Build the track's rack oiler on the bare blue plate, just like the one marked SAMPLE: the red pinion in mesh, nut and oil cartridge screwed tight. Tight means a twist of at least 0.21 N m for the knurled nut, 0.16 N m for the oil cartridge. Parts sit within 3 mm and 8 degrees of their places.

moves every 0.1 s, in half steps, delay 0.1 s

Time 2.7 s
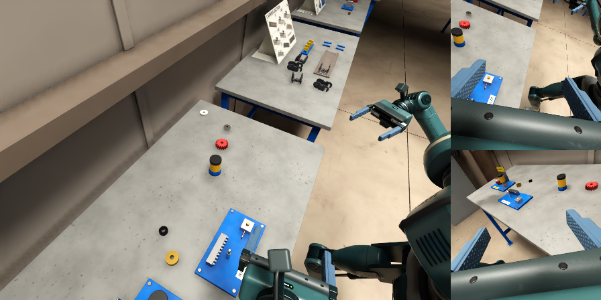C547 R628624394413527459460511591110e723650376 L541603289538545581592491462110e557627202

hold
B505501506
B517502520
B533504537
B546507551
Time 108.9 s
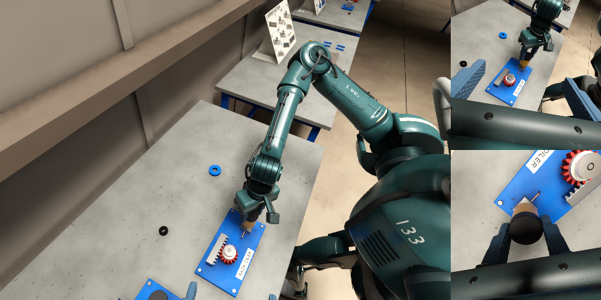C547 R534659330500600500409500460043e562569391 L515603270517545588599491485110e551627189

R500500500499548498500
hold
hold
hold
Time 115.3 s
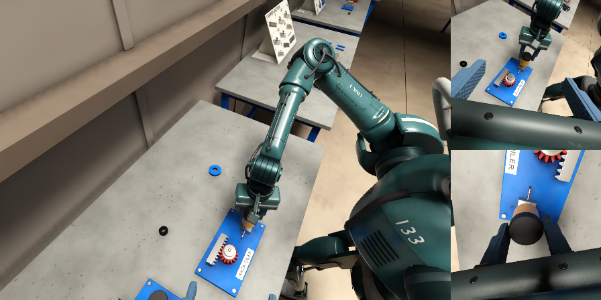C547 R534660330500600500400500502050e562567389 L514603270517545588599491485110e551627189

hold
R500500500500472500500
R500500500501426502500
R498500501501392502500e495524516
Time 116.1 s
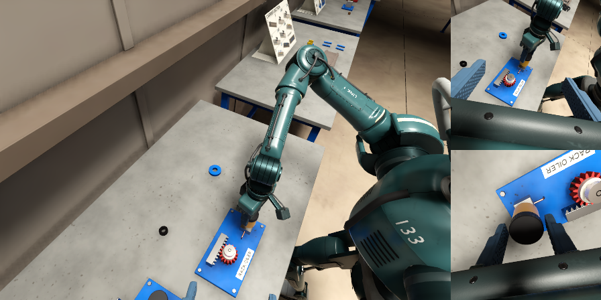C547 R534660330500600500446500416053e561573393 L514603270517545588599491485110e551628189

R500500500501380502500
R500500500501380502500
R500502500501380502500e497520510
R498500501500380503500
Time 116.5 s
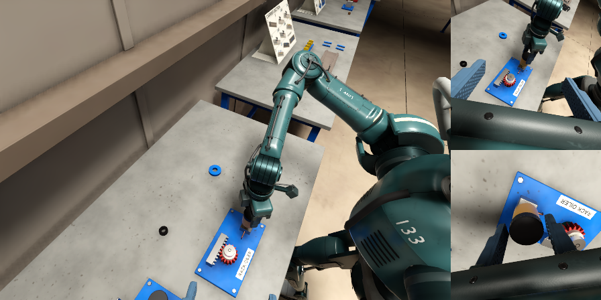C547 R534660330500600500530500405053e560577396 L515603270517545588599491485110e551627189

R500500500500380503500e499514508
R500500500500380503500
R500500500501380502500e497514502
R500500500501380502500
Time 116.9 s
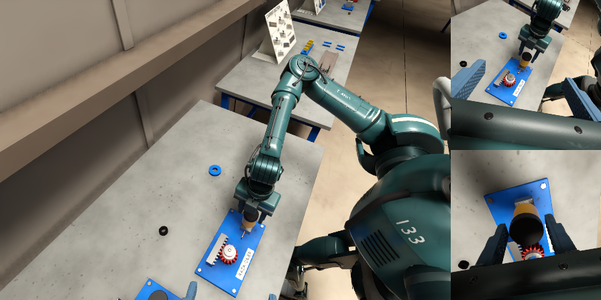C547 R534660330500600500593500463053e560581398 L515603270517545588599491485110e551627189

R500500500501380502500e498514504
R500500500500380503500
R500500500498380501500e499512506
R501502502501380502500
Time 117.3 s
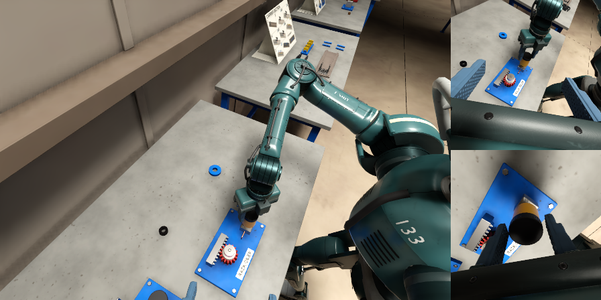C547 R534659330500600500587500549053e559584399 L515603270517545588599491485110e551627189

R500500500500380503500e500508503
R500500500500380503500
R500500500500380503500
R500500500500406500486e498508501
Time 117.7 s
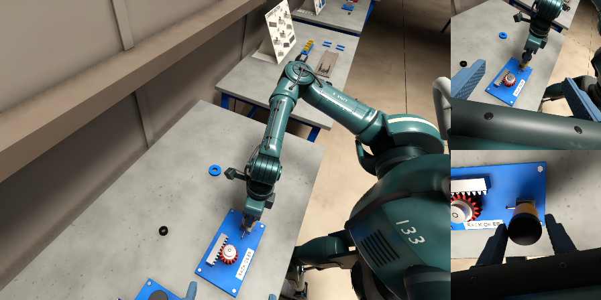C547 R534659330500600500517500598053e559587400 L515603270517545588599491485110e551627189

R500500500500454500500
hold
hold
hold
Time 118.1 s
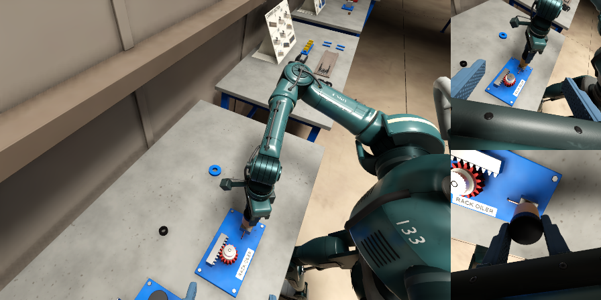C547 R534659330500600500486500599043e559588400 L514603269517545588599491485110e551627189

hold
R500502503500526500500
R500502503502570499500
R500502503500602497500e501488494
R500502503500614497500
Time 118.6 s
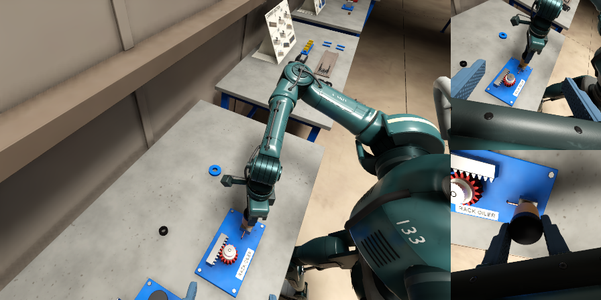C547 R534659330500600500508500600043e559588400 L515603270517545588599491485110e551627189

R500502503500616497500
R500502503500616497500e502490499
R500502503500616497500
R500502503502616496500e501484494
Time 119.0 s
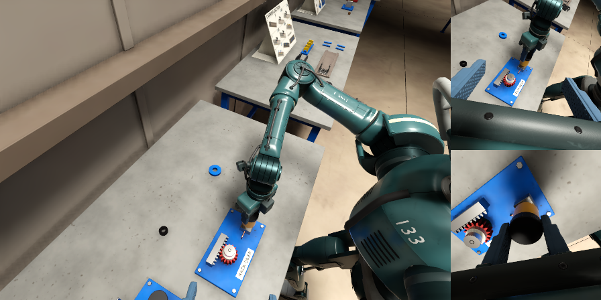C547 R534659330500600499579501561043e559585399 L515603270517545588599491485110e551627189

R500502503502616496500
R500500503502616496500
R500500503500616497500e501484492
R501500502500614497500
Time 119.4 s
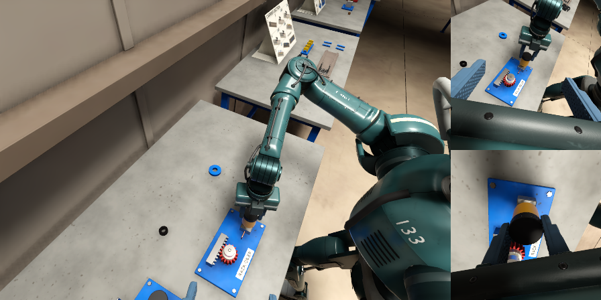C547 R534660330500600500598500482043e560583398 L515603270517545588599491485110e551627189

R501500502500614497500
R498500501500616497500e501482492
R498500501499614496500
R498500501499614496500e503480490
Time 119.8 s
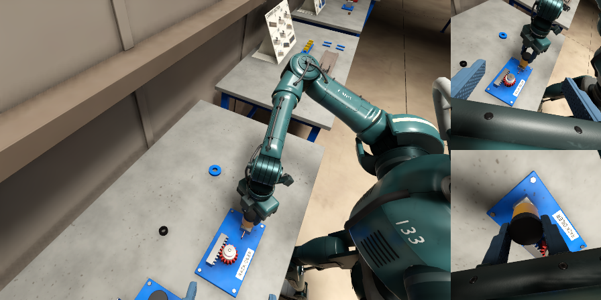C547 R534660330499600500552501415043e560579397 L514603270517545588599491485110e551627189

R498500501499614498500
R498500501499614498500
R498500501499614498500e504480492
R498500501499614498500
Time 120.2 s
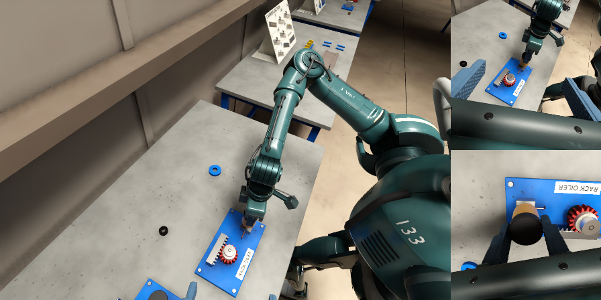C547 R534660330500600500472500404042e560575395 L515603270517545588599491485110e551627189

R498500501499614498500
R498498501499614498500e506474485
R498498501499588498500
R500498500500546500500
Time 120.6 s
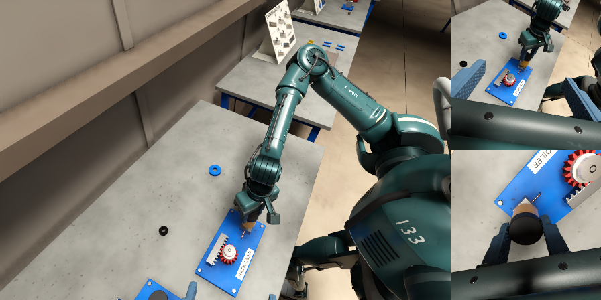C547 R534660330500600500410500456042e561571392 L514603270517545588599491485110e551627189

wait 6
R499496498
hold
hold
R499496498500512500500
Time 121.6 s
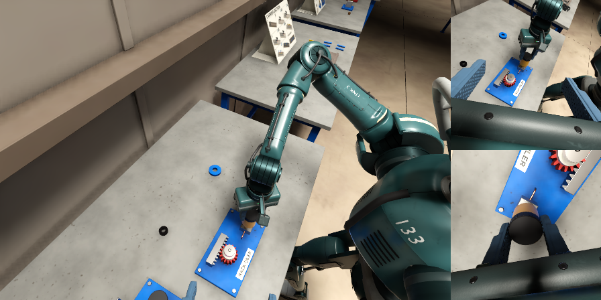C547 R534660330500600500403500475042e561569391 L514603270517545588599491485110e551627189

R499496498500522500500
R500500500500500500500
hold
hold
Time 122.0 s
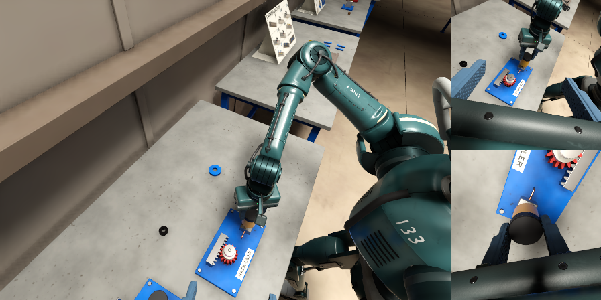C547 R534660330500600500402500480043e561569391 L515603270517545588599491485110e551627189

hold
hold
R500500500500498500511
hold
hold
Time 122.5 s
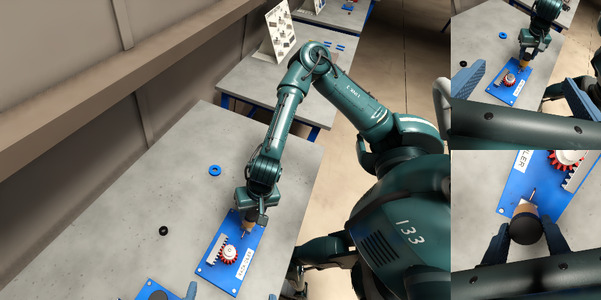C547 R534660330500600500403500478049e561569391 L515603270517545588599491485110e551627189

hold
hold
R500490500500496500500
R500472500498488501500
R500458500499480506500
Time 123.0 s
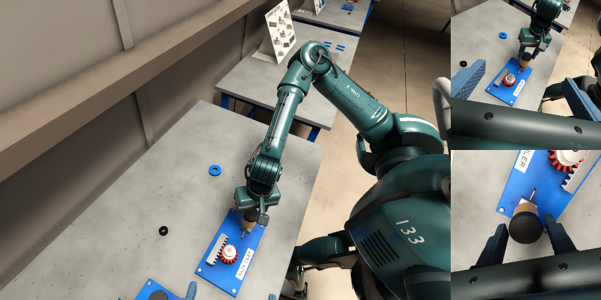C547 R534658330500600500403500475053e562569391 L514603270517545588599491485110e551627189

R499458498499474511500
R496460498497470515500
R496462498496470518500
R494462499498472520500e525478516
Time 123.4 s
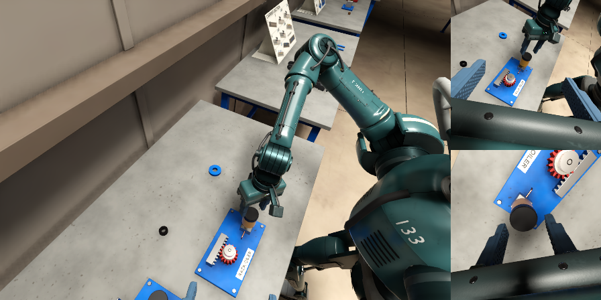C547 R534650330492600497410491457053e565566395 L514603270517545588599491485110e551627189

R496464498498472520500e527478515
R496464498499472521500
R496464498500472520500
R494462499502474522500
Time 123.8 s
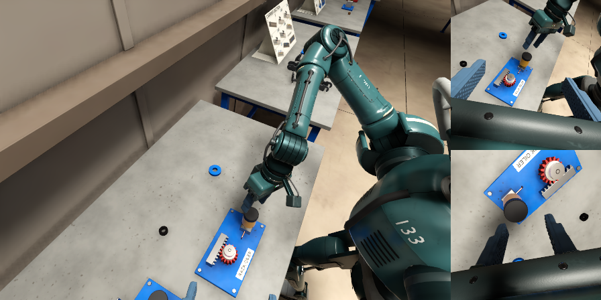C547 R533642329478597493424478439053e571562398 L515603270517545588599491485110e551627189

R494462499501474524500
R496464498503474523500
R496468498503476520500
R497476500502484516500
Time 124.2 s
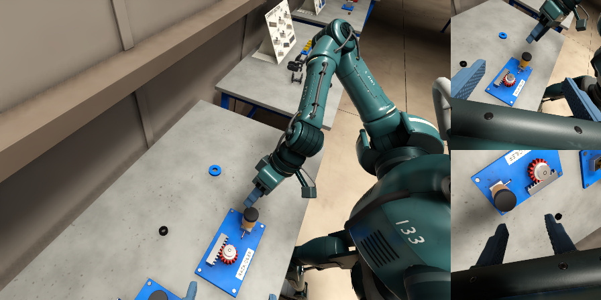C547 R532634329464593489441468425053e576559402 L515603270517545588599491485110e551627189

hold
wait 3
R500500500
R500502500
hold
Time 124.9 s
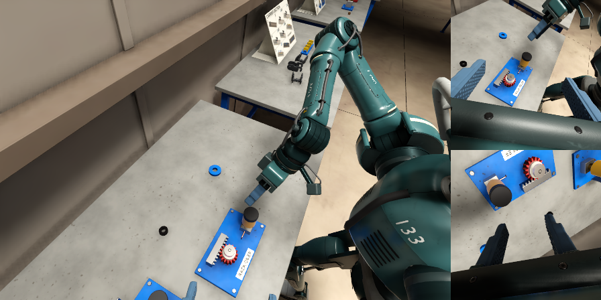C547 R531632329460591488447466422053e579558403 L515603270517545588599491485110e551627189

hold
hold
hold
hold
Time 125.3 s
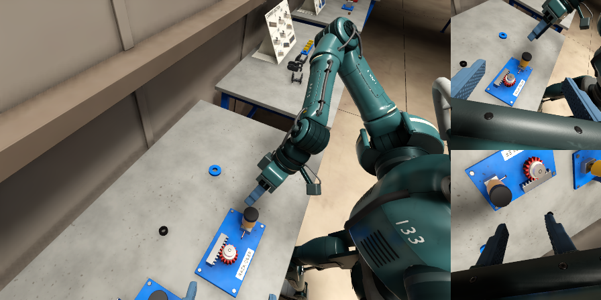C547 R531632329460591488447466422053e579558403 L515603270517545588599491485110e551627189

hold
hold
hold
hold
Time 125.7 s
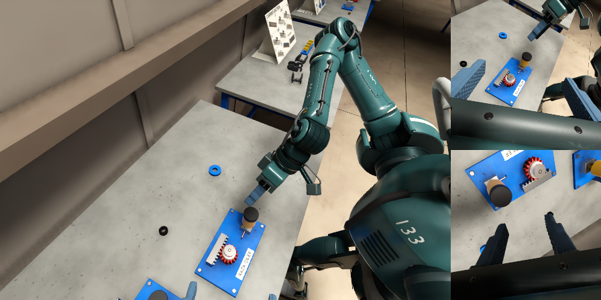C547 R531632329460591488447466422053e579558403 L515603270517545588599491485110e551627189

done
